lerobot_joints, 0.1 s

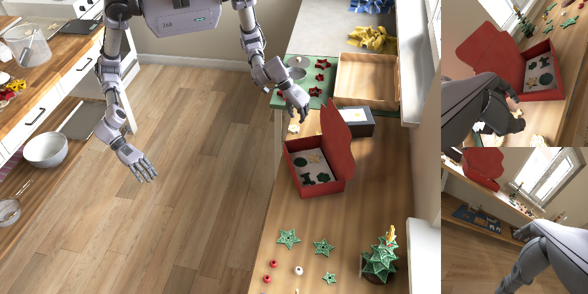R joints -21 23 111 58 -48 -48, 374 -263 45, 19 18 -97, 72 64 26, 96, tips 15 -12 123, 26 105 124, 5 106 125, -16 106 122, -40 102 103. L joints -27 10 127 -21 -73 40, 311 376 125, -4 11 -99, -83 -55 -3, 19, tips 15 -21 124, 22 -67 125, 5 -44 74, -11 -40 66, -27 -38 59. Torso joints 520. Base. Camera 1420 -11 1138, -71 4 -70, 16 98 -10
{"right_j1.pos": -20.5, "right_j2.pos": 22.9, "right_j3.pos": 111.1, "right_j4.pos": 57.6, "right_j5.pos": -48.2, "right_j6.pos": -47.8, "right_grip.pos": 100, "right_thumb_x.pos": 15.0, "right_thumb_y.pos": -12.1, "right_thumb_z.pos": 123.1, "right_index_x.pos": 25.9, "right_index_y.pos": 105.4, "right_index_z.pos": 124.4, "right_middle_x.pos": 5.0, "right_middle_y.pos": 106.3, "right_middle_z.pos": 125.3, "right_ring_x.pos": -16.1, "right_ring_y.pos": 106.2, "right_ring_z.pos": 121.7, "right_little_x.pos": -39.7, "right_little_y.pos": 102.0, "right_little_z.pos": 103.2, "left_j1.pos": -27.0, "left_j2.pos": 9.9, "left_j3.pos": 126.6, "left_j4.pos": -20.6, "left_j5.pos": -72.7, "left_j6.pos": 39.5, "left_grip.pos": 20, "left_thumb_x.pos": 15.2, "left_thumb_y.pos": -21.2, "left_thumb_z.pos": 124.4, "left_index_x.pos": 22.2, "left_index_y.pos": -66.8, "left_index_z.pos": 125.0, "left_middle_x.pos": 5.0, "left_middle_y.pos": -43.7, "left_middle_z.pos": 74.0, "left_ring_x.pos": -11.3, "left_ring_y.pos": -40.0, "left_ring_z.pos": 65.9, "left_little_x.pos": -27.0, "left_little_y.pos": -37.6, "left_little_z.pos": 59.2, "t1.pos": 520.4, "forward.pos": 0.0, "left.pos": 0.0, "turn_left.pos": 0.0}

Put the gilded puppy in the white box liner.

{"right_j1.pos": -20.4, "right_j2.pos": 22.7, "right_j3.pos": 111.1, "right_j4.pos": 57.3, "right_j5.pos": -48.2, "right_j6.pos": -47.8, "right_grip.pos": 100, "right_thumb_x.pos": 15.0, "right_thumb_y.pos": -12.0, "right_thumb_z.pos": 123.1, "right_index_x.pos": 25.9, "right_index_y.pos": 105.4, "right_index_z.pos": 124.4, "right_middle_x.pos": 5.0, "right_middle_y.pos": 106.3, "right_middle_z.pos": 125.3, "right_ring_x.pos": -16.1, "right_ring_y.pos": 106.2, "right_ring_z.pos": 121.8, "right_little_x.pos": -39.7, "right_little_y.pos": 102.0, "right_little_z.pos": 103.2, "left_j1.pos": -41.8, "left_j2.pos": 28.2, "left_j3.pos": 129.1, "left_j4.pos": -11.5, "left_j5.pos": -59.7, "left_j6.pos": 50.2, "left_grip.pos": 17, "left_thumb_x.pos": 15.3, "left_thumb_y.pos": -24.2, "left_thumb_z.pos": 124.3, "left_index_x.pos": 22.2, "left_index_y.pos": -66.8, "left_index_z.pos": 125.2, "left_middle_x.pos": 5.0, "left_middle_y.pos": -43.7, "left_middle_z.pos": 74.8, "left_ring_x.pos": -11.3, "left_ring_y.pos": -40.1, "left_ring_z.pos": 66.7, "left_little_x.pos": -27.0, "left_little_y.pos": -37.6, "left_little_z.pos": 60.1, "t1.pos": 520.4, "forward.pos": 0.0, "left.pos": 0.0, "turn_left.pos": 0.0}
